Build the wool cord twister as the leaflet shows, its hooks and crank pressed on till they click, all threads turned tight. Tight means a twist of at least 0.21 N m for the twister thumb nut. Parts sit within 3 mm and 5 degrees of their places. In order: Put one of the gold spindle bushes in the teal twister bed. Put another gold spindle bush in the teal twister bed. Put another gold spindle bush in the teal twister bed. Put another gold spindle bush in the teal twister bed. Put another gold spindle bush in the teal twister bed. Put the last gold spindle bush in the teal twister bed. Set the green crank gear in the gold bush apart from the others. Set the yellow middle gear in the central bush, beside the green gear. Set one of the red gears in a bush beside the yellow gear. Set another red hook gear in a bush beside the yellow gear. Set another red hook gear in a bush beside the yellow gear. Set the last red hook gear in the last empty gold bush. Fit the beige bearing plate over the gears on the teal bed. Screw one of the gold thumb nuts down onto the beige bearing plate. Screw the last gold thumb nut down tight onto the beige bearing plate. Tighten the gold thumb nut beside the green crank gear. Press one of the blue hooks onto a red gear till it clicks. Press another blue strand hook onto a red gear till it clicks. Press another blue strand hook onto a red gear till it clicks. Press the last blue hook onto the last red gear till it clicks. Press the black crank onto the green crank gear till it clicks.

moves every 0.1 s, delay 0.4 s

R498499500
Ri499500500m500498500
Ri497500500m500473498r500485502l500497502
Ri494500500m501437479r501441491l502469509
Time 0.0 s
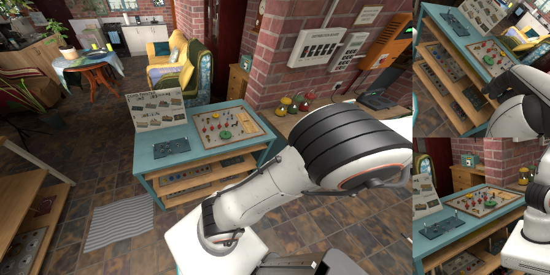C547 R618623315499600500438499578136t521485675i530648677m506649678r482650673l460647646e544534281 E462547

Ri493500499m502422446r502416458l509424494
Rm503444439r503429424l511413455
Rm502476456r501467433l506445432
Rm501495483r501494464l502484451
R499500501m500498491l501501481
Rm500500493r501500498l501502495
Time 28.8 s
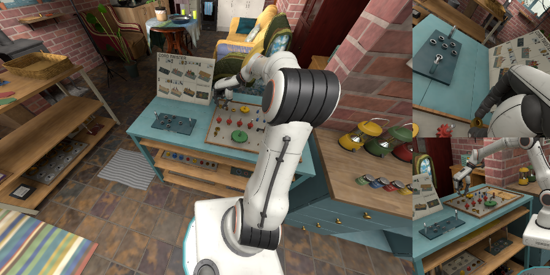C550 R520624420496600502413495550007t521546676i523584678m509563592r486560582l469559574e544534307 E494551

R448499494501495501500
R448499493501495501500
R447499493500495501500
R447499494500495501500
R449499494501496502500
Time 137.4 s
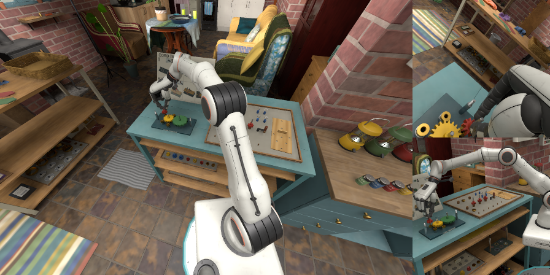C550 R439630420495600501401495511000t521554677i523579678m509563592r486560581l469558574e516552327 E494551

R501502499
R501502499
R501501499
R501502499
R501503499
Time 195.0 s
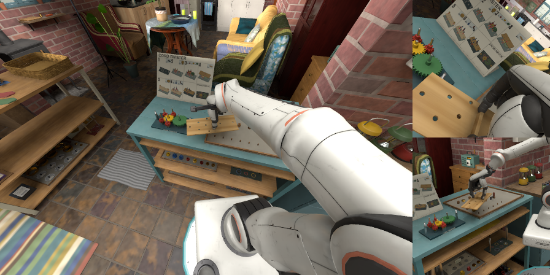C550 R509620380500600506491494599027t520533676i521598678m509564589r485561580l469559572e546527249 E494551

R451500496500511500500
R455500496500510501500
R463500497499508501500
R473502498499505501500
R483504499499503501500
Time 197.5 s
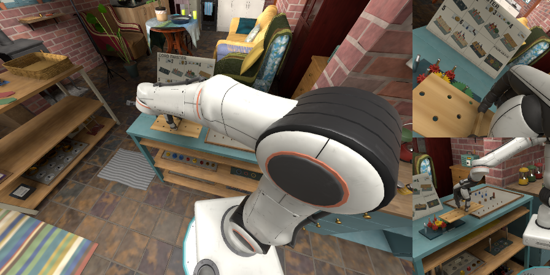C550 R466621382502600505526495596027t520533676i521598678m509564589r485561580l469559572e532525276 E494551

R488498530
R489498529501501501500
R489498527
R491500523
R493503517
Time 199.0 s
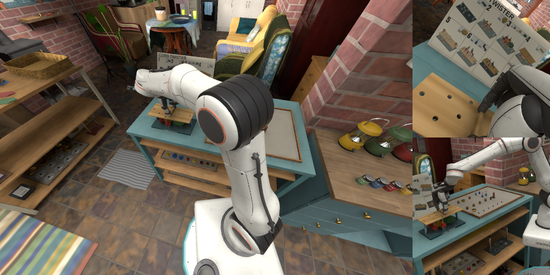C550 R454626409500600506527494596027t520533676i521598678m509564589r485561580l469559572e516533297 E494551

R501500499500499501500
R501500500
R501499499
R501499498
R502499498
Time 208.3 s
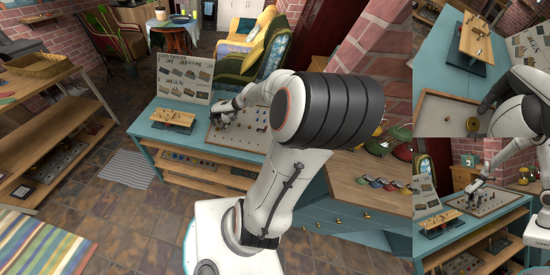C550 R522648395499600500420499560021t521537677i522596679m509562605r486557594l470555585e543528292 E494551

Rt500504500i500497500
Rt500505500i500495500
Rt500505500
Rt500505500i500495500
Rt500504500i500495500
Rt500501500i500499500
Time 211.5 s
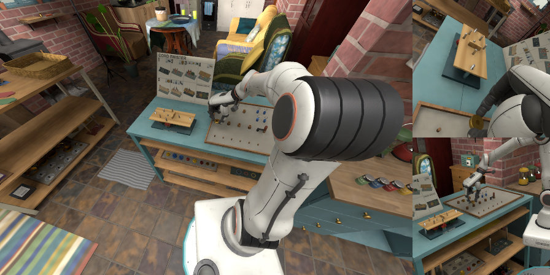C550 R518629396499600501416499554012t522543677i522590678m510564589r486561579l469559572e541526286 E494551

R463494508500494501500
R459498509500494501500
R456499510500494501500
R460501509501495501500
R470504507501496501500
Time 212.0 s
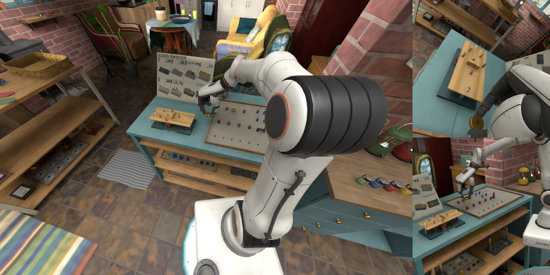C550 R500621400500600500411500545012t522543677i522590678m510564589r486561579l469559572e539527290 E494551

R482509504
R493516501
R499513499
R501506499501500501500
hold
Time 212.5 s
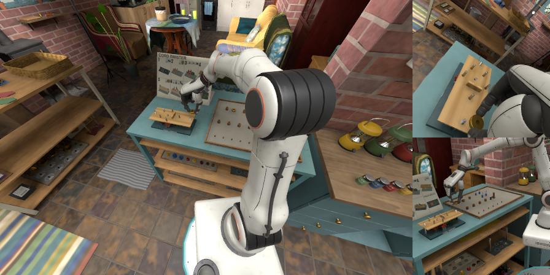C550 R482622404500600500407500537012t522544677i522590678m510564589r486561579l469559572e534531299 E494551

R502499499
hold
hold
hold
R500499497
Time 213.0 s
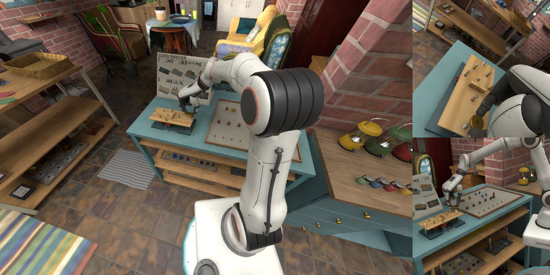C550 R481627404499600500407499537012t522543677i522590678m510564589r486561579l469559572e534531300 E494551

R500500496
R500501495
R500501495
R500501495
R501501496
R501501497
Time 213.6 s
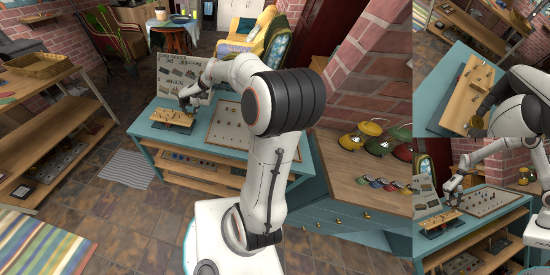C550 R481628403499600501407499537012t522543677i522590678m510564589r486561579l469559572e534531299 E494551

R501501498500500499500
R501501499
R500501500
R501502499
R501502499
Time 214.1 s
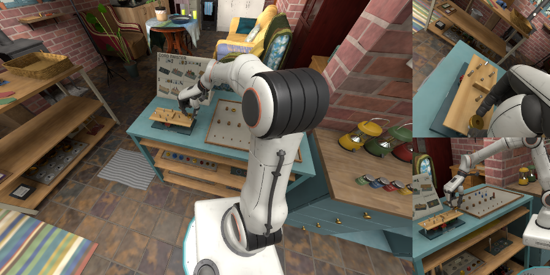C550 R480629402499600500407499537012t522543677i522590678m510564589r486561579l469559572e534530299 E494551

R501503499
R501503499
R501503499
R501503499
hold
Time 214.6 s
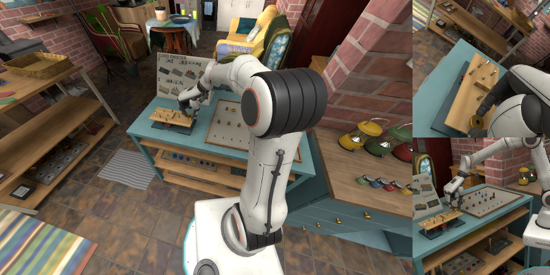C550 R480631402500600500407500537012t522544677i522590678m510564589r486561579l469559572e534530299 E494551

hold
hold
hold
hold
hold
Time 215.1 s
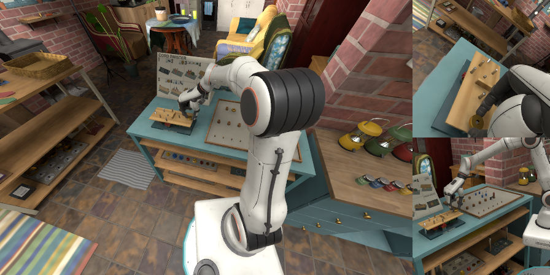C550 R480632402500600500407500537012t521544676i522590679m510564589r486561579l469559572e534531300 E494551

R502499498
hold
R501499499
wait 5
Rt501508498i501492498
Rt500501499i500499499m500500502r500499502l500499502
Rt500495500i500505500m500499504r500499503l500499503
Rt496496500i504504500m500499504r500499504
Rt489499500i511501500m500500504l501500503
Rt483505500i516495500m500500503r500500503
Rt483509500i516491500
Rt490509500i509491500m500500502l501499502
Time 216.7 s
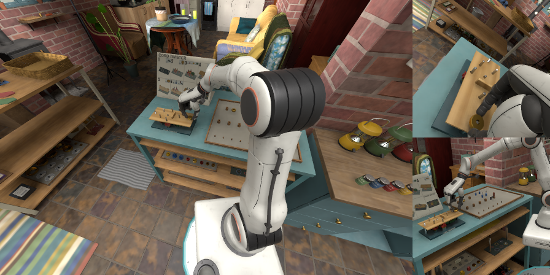C550 R481632402500600500407500537016t521541676i523594678m510563593r486560582l468558575e534531300 E494551

Rt499509500i501491499r500499501
Rt506510499i495491498m500500502r500499501
Rt507509499i494491498r500500501
Rt508505500i496494499r500500501l500500501
Rt508504500i496495499
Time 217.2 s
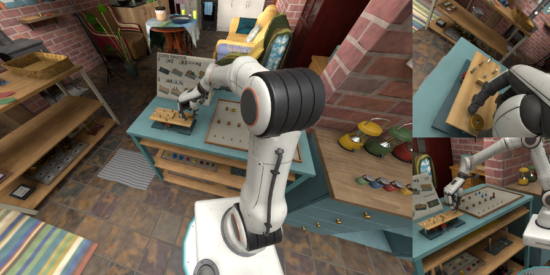C550 R480632402500600500407500537002t501550676i541584678m510563596r486560585l469557578e534531300 E494551

R501499499t510503499i495496498m500500501r500500501
Rt511503499i493496498
Rt513503498i492496497
Rt513505498i492495497
Rt512506498i492494497
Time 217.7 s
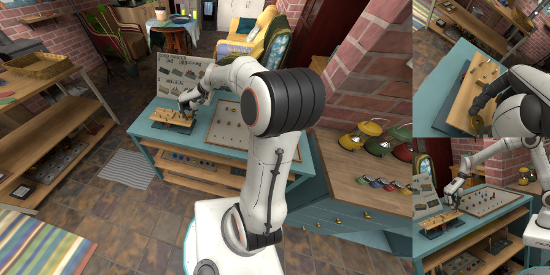C550 R480632402500600500407500537002t505550677i537584679m510563598r486559587l469557579e534531300 E494551

Rt511507498i494493498
Ri496492498
Rt504497500i498502500
Rt502495500i499504500
Rt499495500i501504500
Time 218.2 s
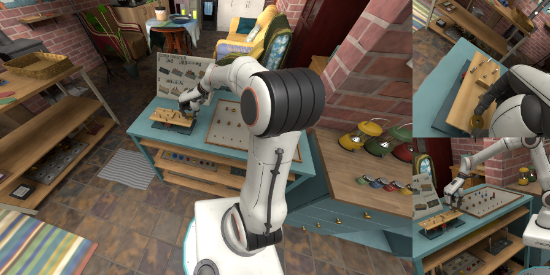C550 R481632402500600500407500537010t518545677i524590679m510563598r486559587l469557579e534531300 E494551

Rt492498500i507502500
Rt485503500i514497500
Rt482508500i517492500
R501499499t487510500i513490500
Rt495510499i504491499r500500501
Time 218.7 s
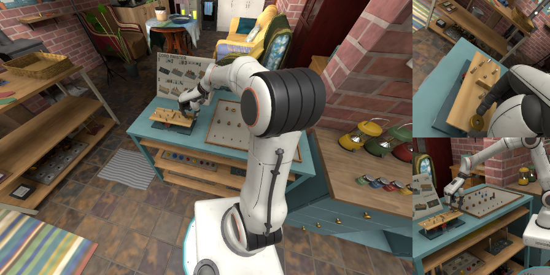C550 R481632402500600500407500537017t519540677i524594679m510563599r486559587l469557579e534531300 E494551

Rt504510499i497491498
Rt507509499i494491498
Rt508505500i495494499
Rt508504500i496495499
Rt509503500i495496498
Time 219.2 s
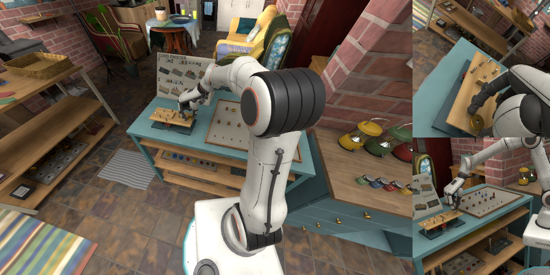C550 R481632402500600500407500537000t502552676i540582678m510563599r486559588l469557579e534531300 E494551

Rt510503499i494496497
Rt512503498i493496497
Rt512504498i492495497
Rt513505498i492494498
Rt512506498i493493498
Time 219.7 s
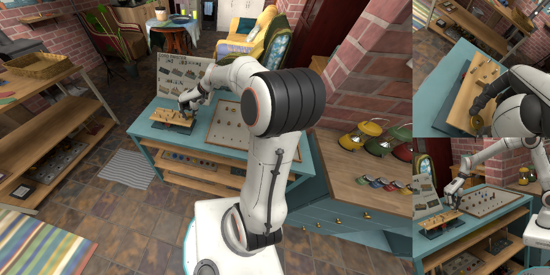C550 R481632402500600500407500537003t507550677i535585679m510563599r486559588l469557579e534531300 E494551

Ri495492498
Rt504498500i496501500
Rt502496500i498503500
Rt501495500i500504500
Rt496497500i505503500
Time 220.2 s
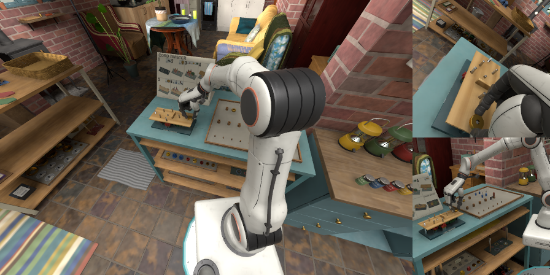C550 R481632402500600500407500537011t520545676i523590679m510563599r486559588l469557579e534531300 E494551

Rt488501500i512499500
Rt482506500i517494500
Rt483509500i515491500
Rt492509500i508491499
Rt501510499i500491498
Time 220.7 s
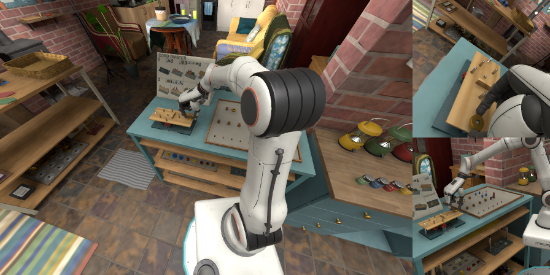C550 R481632402500600500407500537017t516540677i527594679m510563599r486559588l469557579e534531300 E494551

Rt507510499i495490498
Rt508506500i494493499
Rt507504500
Rt508504499i495496498
R501500499t510504499i495496498
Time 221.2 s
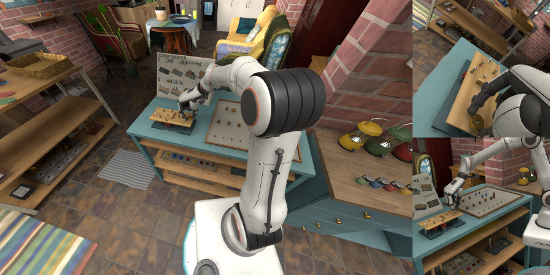C550 R481632402500600500407500537000t503553676i540582678m510563599r486559588l469557579e534531300 E494551

Rt511503499i493497498
Rt512504499i492496498
Rt513504498i492495497
Rt512506497i493494497
Rt510507497i494492497
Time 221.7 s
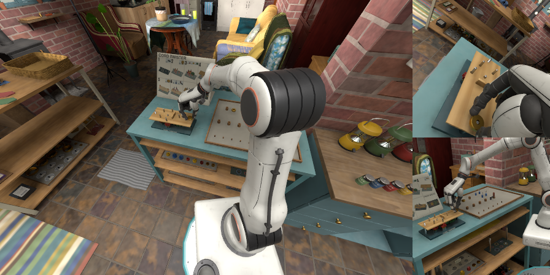C550 R481632402500600500407500537004t508549677i534586679m510563599r486559588l469557579e534531300 E494551

Rt505499500i495500500
Rt503497500i498502500
Rt502495500i500504500
Rt499496500i503503500
Rt491499500i509501500
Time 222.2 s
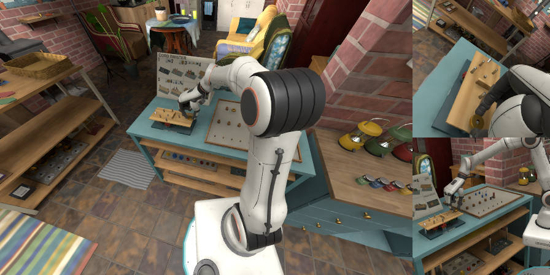C550 R481632402500600500407500537012t520544676i522591679m510563599r486559588l469557579e534531300 E494551

Rt484504500i515496500
Rt482509500i517492500
Rt488510500i511491500
Rt497510500i502491499
Rt505510499i496490498
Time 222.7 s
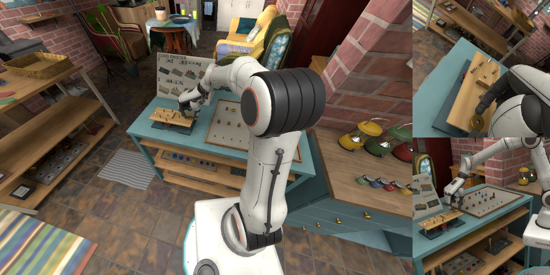C550 R481632402500600500407500537016t512541676i531593679m510563599r486559588l469557579e534531300 E494551

Rt508509499i494490498
Rt508505500i496494499
Rt508503500i496496498
Rt509503500i495496498
Rt510503499i493497498
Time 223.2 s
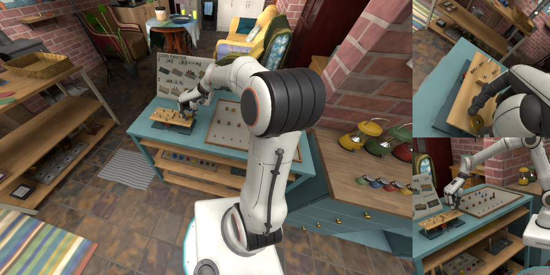C550 R481632402500600500407500537000t503553676i539582678m510563599r486559588l469557579e534531300 E494551

Rt512503499i492496498
Rt513504498i492496498
Rt513505498i493494498
Rt511507497i493493497
Rt509508497
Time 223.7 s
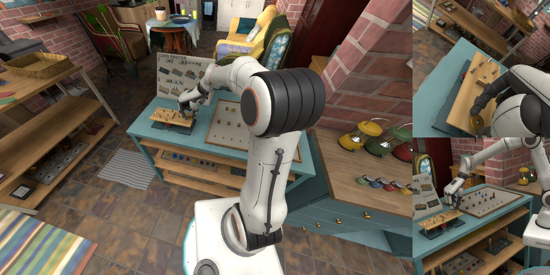C550 R480632402500600500407500537007t510547677i531588679m510563599r486559588l469557579e534531300 E494551

Rt504498500i496501500
R501499499t502495500i499504500
Rt500495500i500504500
Rt494497500i506502499
Rt486502500i513498500
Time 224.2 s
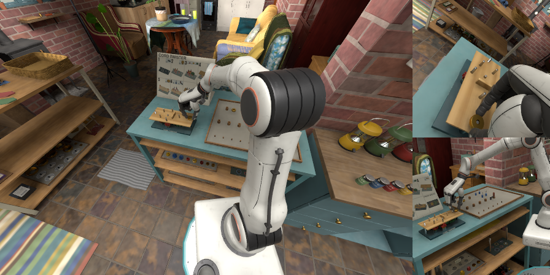C550 R481633402500600500407500537011t520544676i522591679m510563599r486559588l469557579e534531300 E494551

Rt482507500i517493500
Rt485510500i515491500
Rt494510500i506491500
Rt503510500i499491499
Rt508510499i494490498
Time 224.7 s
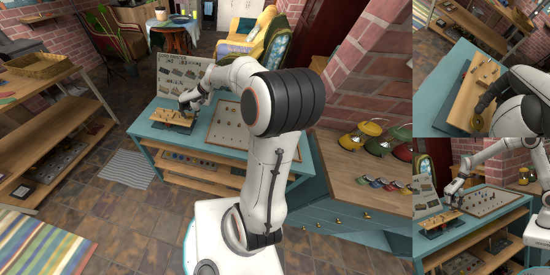C550 R481633402500600500407500537014t508542677i535592679m510563599r486559588l469557579e534531300 E494551

Rt508505500i495494498
Rt508504499
Rt508503499i495496498
Rt510503499i494496498
Rt511503499i493496498
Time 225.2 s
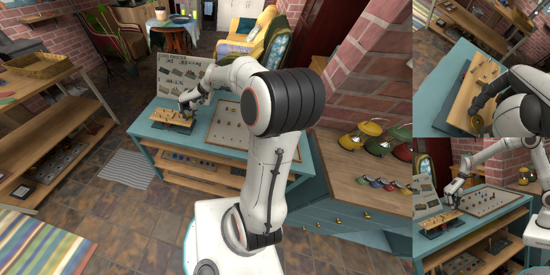C550 R481633402500600500407500537000t504552677i538582679m510563599r486559588l469557579e534531300 E494551

Rt512504499i492496498
Rt513505498i492495497
Rt512506498i492494498
Rt510507498i494492498
Rt505499500i496500500
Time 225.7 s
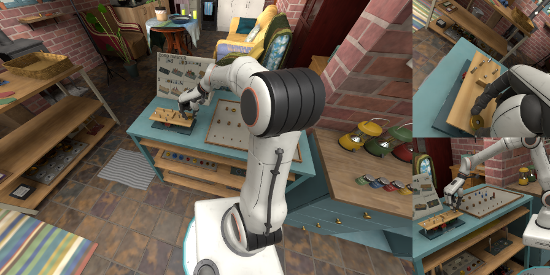C550 R480633402500600500407500537008t512547677i530588679m510563599r486559588l469557579e534531300 E494551

Rt503496499i499502499
Rt501495499i500504499
Rt497497500i504503500
Rt489500500i510500500
Rt483506500i516495500
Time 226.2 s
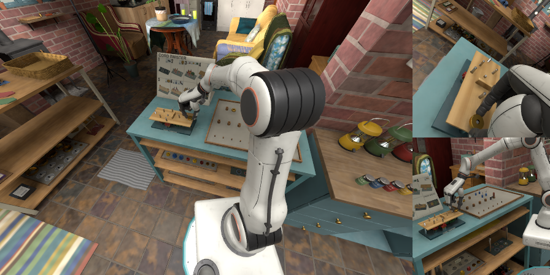C550 R481633402500600500407500537014t521542676i522592679m510563599r486559588l469557579e534531300 E494551

Rt483509500i516491500
Rt490510500i509491500
Rt499509500i501491499
Rt506510499i495490498
Rt508509499i495491498
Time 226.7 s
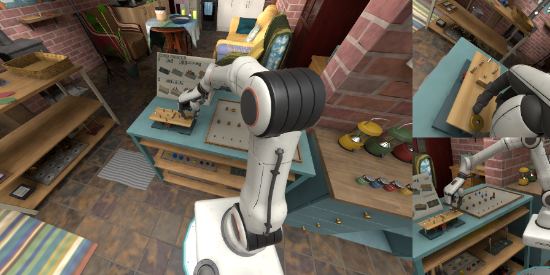C550 R481633402500600500407500537011t504544676i538590679m510563599r486559588l469557579e534531300 E494551

Rt508504500i496495499
Rt508503500i496496498
Rt509502499i494496498
R501500499t510503499i493496498
Rt512503499i492496498
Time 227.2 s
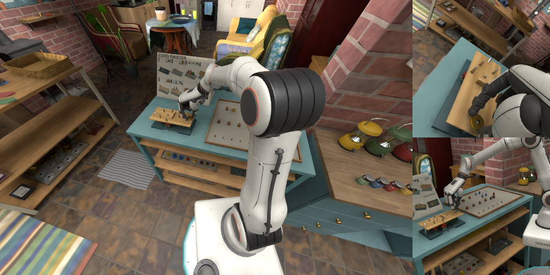C550 R481632402500600500407500537000t504552676i538582679m510563599r486559588l469557579e534531300 E494551

Rt513504498i492495497
Rt513505498i493494497
Rt512507498i494493498
Ri496492498
Rt504498500i497501500
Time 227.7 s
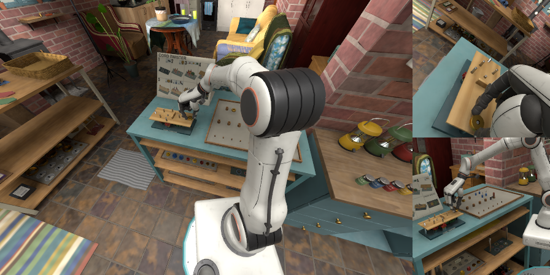C550 R481633402500600500407500537009t514546677i528589679m510563599r486559588l469557579e534531300 E494551

Rt501495500i499504500
Rt499495500i502504500
Rt493498500i508501500
Rt485503500i514497500
Rt482508500i517492500
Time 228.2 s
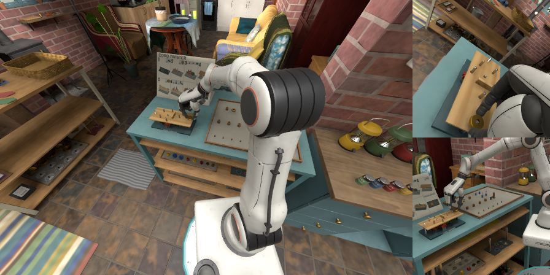C550 R481633402500600500407500537015t521542677i522593679m510563599r486559588l469557579e534531300 E494551

Rt486510499i512491499
Rt495510499i504491499
Rt504510499i497491498
Rt508509499i495490498
Rt508505500i495494499
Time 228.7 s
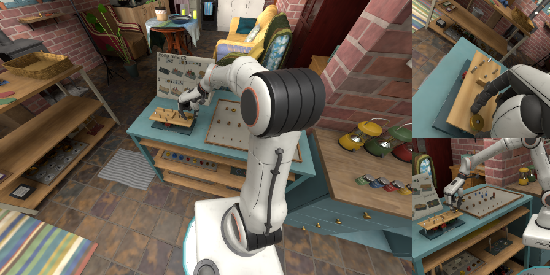C550 R481633402500600500407500537008t502546677i541588679m510563599r486559588l469557579e534531300 E494551

Rt508504500
Rt509503500i495496498
Rt510502499i494496497
Rt512502499i493496498
Rt513503499i492495498
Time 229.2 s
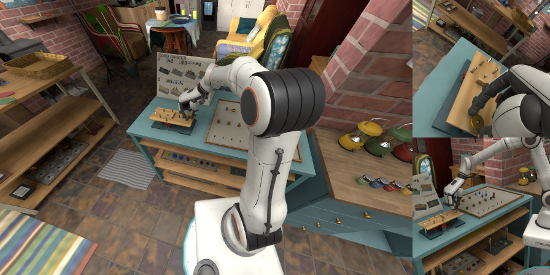C550 R481633402500600500407500537000t504552676i538583679m510563599r486559588l469557579e534531300 E494551

Rt513505498i492494498
Rt512507498i492493497
Rt510508497
Rt504499500i496501500
Rt502495500i499503500
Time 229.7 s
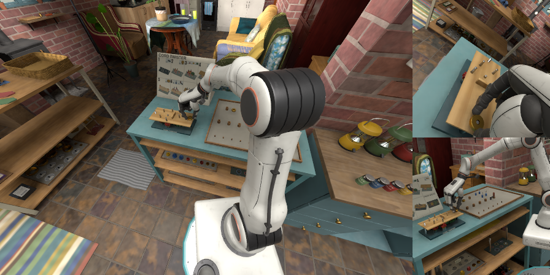C550 R481633402500600500407500537010t514545677i528589679m510563599r486559588l469557579e534531300 E494551

Rt501495500i500504500
Rt496496500i505502500
Rt488501500i512499500
Rt482506500i517494500
Rt483510500i515491500
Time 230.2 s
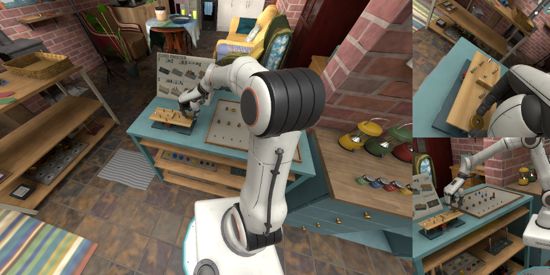C550 R481633402500600500407500537017t521540677i522594679m510563599r486559588l469557579e534531300 E494551

Rt491510499i507491499
Rt501510499i499491498
Rt507510499i495491498
Rt509506500i495493499
hold
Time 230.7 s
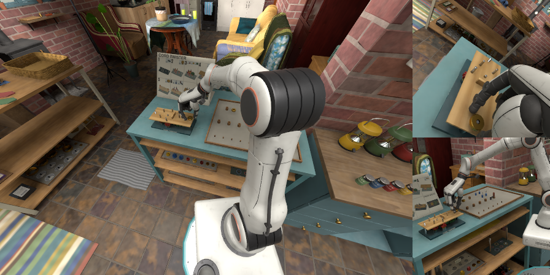C550 R481633402500600500407500537005t501548677i542586679m510563599r486559588l469557579e534531300 E494551

Rt508504500i495495498
R501500499t509503499i494496497
Rt512503499i493496498
Rt513503498i492496497
Rt513504498i492495498
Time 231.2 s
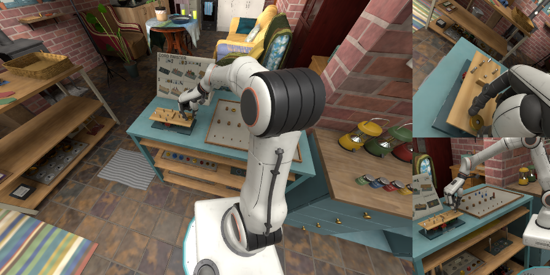C550 R481633402500600500407500537000t504552676i538583679m510563599r486559588l469557579e534531300 E494551

Rt512506498i492493498
Rt510507498i494492498
Rt506499500i496500500
Rt503496500i498502500
Rt502495500i500504500
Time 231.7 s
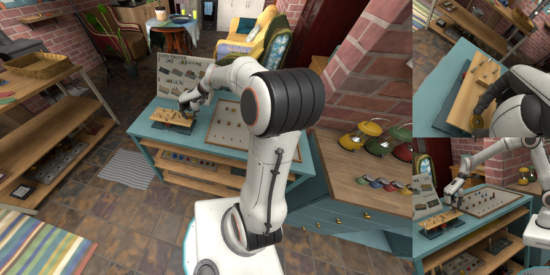C550 R481633402500600500407500537010t516546676i526590679m510563599r486559588l469557579e534531300 E494551

Rt498496500i502503499
Rt491499500i509501499
Rt483504500i515496500
Rt482509500i517492500
Rt488510500i511491500
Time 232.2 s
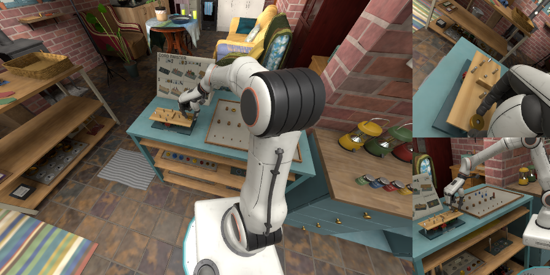C550 R481633402500600500407500537017t521540677i522594679m510563599r486559588l469557579e534531300 E494551

Rt498510499i503491499
Rt505510499i496491498
Rt508509499i494490498
Rt508505500i496494499
Rt508504500i496495499
